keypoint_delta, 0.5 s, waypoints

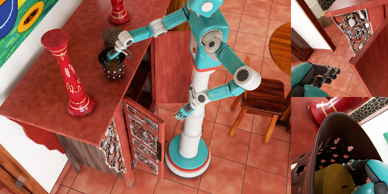R -215 1108 1035, -8 100 0, -90 -7 -42, 49, tips 10 2 82, 16 61 83, 4 61 83, -6 28 37, -14 27 33. L 131 1156 759, -13 92 37, 82 -11 56, 63, tips 10 8 81, 14 -69 82, 3 -70 83, -8 -70 80, -19 -69 68. Camera 2014, -3 81 59, 100 4 0

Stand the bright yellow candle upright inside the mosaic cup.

R499513500487499494514501507t505544485i498473496m500477495r500500500l500500500
